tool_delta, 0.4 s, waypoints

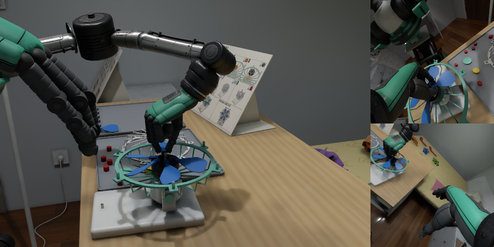R -150 120 274, 0 100 0, 92 0 40, 96, tips 15 -12 123, 21 106 124, 4 106 125, -13 107 122, -28 104 102. L -49 301 673, -4 100 4, 98 3 19, 0, tips 16 -36 125, 17 -57 126, 7 -44 67, -10 -41 60, -21 -40 55. Base. Camera 442, 0 34 94, 100 1 0

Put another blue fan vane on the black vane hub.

R500500500t500500500i500500500r500500500 L500500504t501495499i501505499m500500500r500500500l501500500 B500500500
